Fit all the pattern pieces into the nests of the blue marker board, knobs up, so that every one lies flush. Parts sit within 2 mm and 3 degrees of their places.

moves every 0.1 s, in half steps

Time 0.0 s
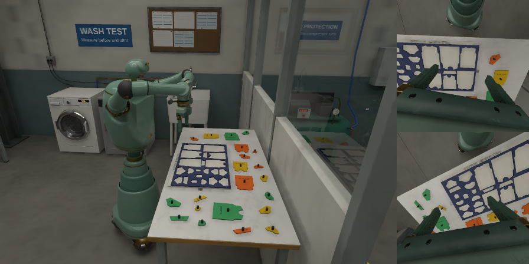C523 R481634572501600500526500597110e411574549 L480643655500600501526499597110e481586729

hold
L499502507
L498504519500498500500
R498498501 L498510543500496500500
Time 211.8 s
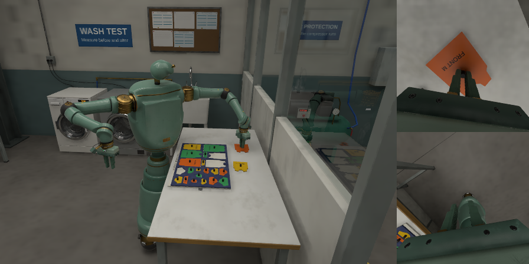C523 R379683543500600500405500533026e318612579 L586711662499600499554499416011e555620719

L500484500
L500470498500498500500
L492456492500490500500
L480448478500480500500
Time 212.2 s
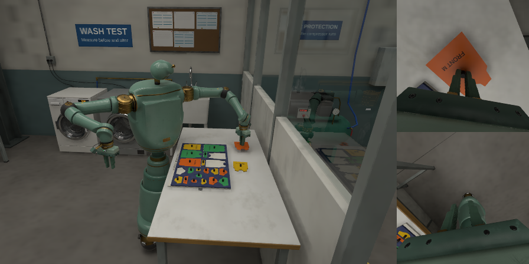C523 R379683543500600500405500533026e318612579 L585704661500600499559499419011e555618720

L461446454500460500500
L441452432500442500500
L426470412500426502500
L415490401500414502500e521486423
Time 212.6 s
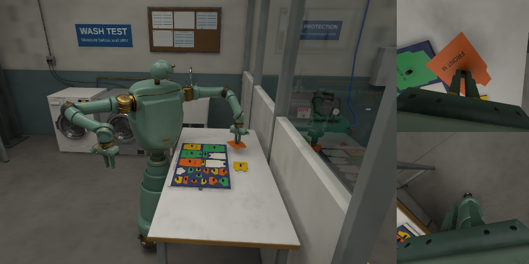C523 R379683543500600500405500533026e318612579 L574696648500600499584499446011e556616716

L412500397500410502500e520484409
L410498394500408500500e515484398
L409498398500408502500e508486391
L409498398499410502500e499484389
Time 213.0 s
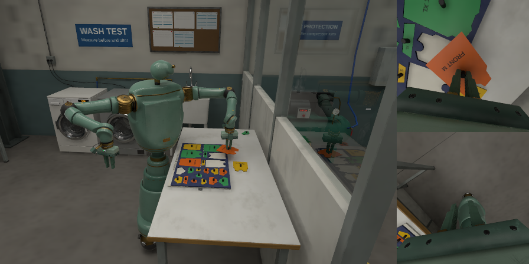C523 R379683543500600500405500533026e318612579 L553695624500600500598500518011e559613694

L411502400499424502500e489488383
L413508401500438500500
L424520413500460500500
L439530430498480500500
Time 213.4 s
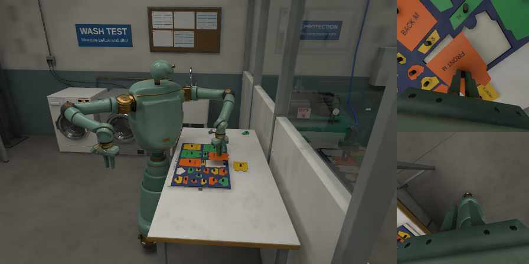C523 R379684543500600500405500533026e318612579 L535699605500600501584499554011e555611670

L461534458498492500500
L481528480
L494520493
L500512500
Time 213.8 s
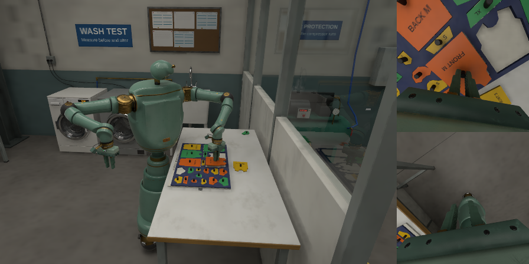C523 R379683543500600500405500533026e318612579 L531704601500600500583500555011e552615662

L500506502
L500504502
hold
L500500500
hold
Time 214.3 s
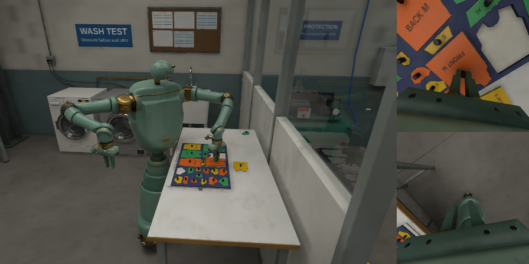C523 R379683543500600500405500533026e318612579 L531705601500600500583500555011e552616662

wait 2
L500500502
L503502503
L503506503
L500508502
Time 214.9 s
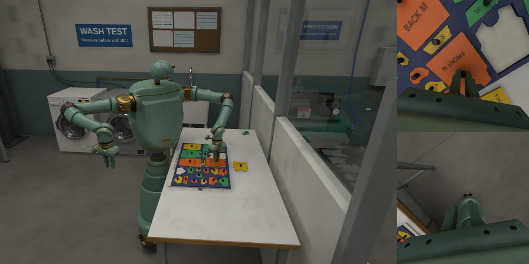C523 R379683543500600500405500533026e318612579 L532705601500600500583500555011e552617662

L499510502
L499512502498500500500
L500508500
L500504500
